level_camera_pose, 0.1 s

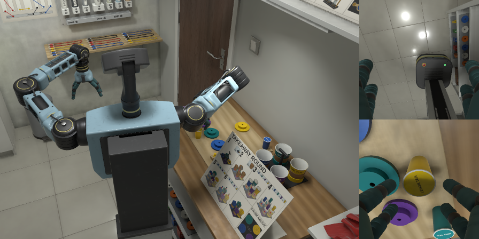R 125 1129 1417, -2 98 21, -100 0 -7, 58, tips 19 -36 132, 19 38 131, -19 37 131, -19 -37 131. L -444 877 1345, 0 100 0, 97 0 23, 112, tips 19 66 131, 19 -66 131, -19 -66 131, -19 66 131. Base. Camera 1207, 1 61 79, 100 -2 0
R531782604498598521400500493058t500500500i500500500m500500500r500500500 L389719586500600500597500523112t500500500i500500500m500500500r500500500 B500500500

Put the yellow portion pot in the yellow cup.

R531783604498598521400500493037t500511500i500488500m500488500r500512500
